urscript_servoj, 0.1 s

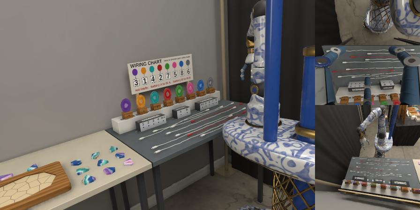R joints 15 0 -35 114 1 71 -112, 275 -248 1093, -3 7 -100, 48 88 4, 113, tips 0 -66 147, 55 32 147, -55 32 147. Torso joints 543. Base. Camera -491 943 1347, 81 -52 -26, -56 -82 -11
servoj([0.2668, -0.0044, -0.6032, 1.9876, 0.0180, 1.2307, -1.9511])
rq_move(52)
set_thumb([0.000, -0.066, 0.147])
set_index([0.055, 0.032, 0.147])
set_middle([-0.055, 0.032, 0.147])
set_torso([0.543])
set_base([0.000, 0.000, 0.0000])

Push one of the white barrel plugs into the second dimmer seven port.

servoj([0.2684, 0.0881, -0.6040, 1.9375, 0.1030, 1.2330, -1.7333])
rq_move(80)
set_thumb([0.000, -0.061, 0.147])
set_index([0.046, 0.027, 0.147])
set_middle([-0.046, 0.027, 0.147])
